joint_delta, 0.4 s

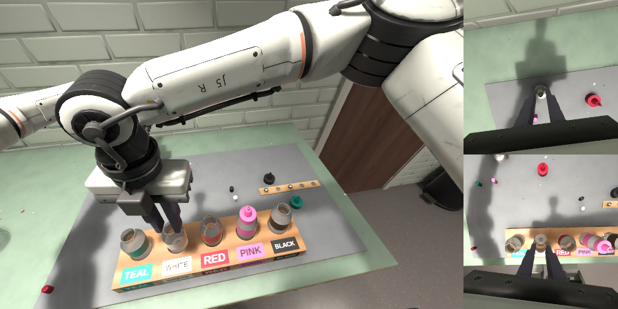R joints 112 -2 -100 97 -69 78 -76, 333 82 139, 0 0 -100, -17 -99 0, 25. L joints 92 18 -105 44 -79 82 -155, 629 215 46, 0 0 -100, 0 -100 0, 26. Torso joints 334. Base. Camera 151 -14 489, 71 -13 -69, -18 -98 0

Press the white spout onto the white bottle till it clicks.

L487497499495497488499500 B500500500
